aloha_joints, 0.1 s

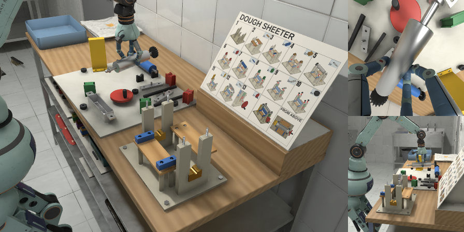R joints -11 23 96 0 51 -93, 503 101 142, 4 3 -100, -25 97 2, 25, tips 0 -47 146, 6 5 146, -4 5 147. Torso joints 280. Base. Camera 13 -978 660, 46 69 -56, 84 -54 2
[-0.188, 0.407, 1.670, -0.006, 0.888, -1.630, 0.17, 0.000, -0.047, 0.146, 0.006, 0.005, 0.146, -0.004, 0.005, 0.147, 0.280, 0.000, 0.000, 0.000]

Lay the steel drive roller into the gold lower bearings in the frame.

[-0.129, 0.365, 1.701, -0.002, 0.909, -1.359, 0.27, 0.000, -0.013, 0.136, -0.028, -0.016, 0.111, 0.031, -0.018, 0.110, 0.280, 0.000, 0.000, 0.000]
